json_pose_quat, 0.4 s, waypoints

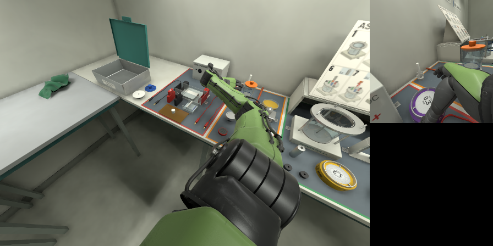R 349 -771 68, 22 -68 -70, -89 -43 15, 96, tips 15 -23 118, 21 116 118, 4 116 119, -13 117 115. Base. Camera 100 -60 517, 43 -50 -75, -76 -65 0
{"arm": {"position": [0.349, -0.771, 0.068], "rotation": [0.261, 0.796, -0.463, 0.288], "gripper": 0.096, "thumb": [0.015, -0.023, 0.118], "index": [0.021, 0.116, 0.118], "middle": [0.004, 0.116, 0.119], "ring": [-0.013, 0.117, 0.115]}, "base": [0.000, 0.000, 0.000]}

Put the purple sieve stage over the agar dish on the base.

{"arm": {"position": [0.353, -0.787, 0.053], "rotation": [0.251, 0.811, -0.440, 0.294]}}
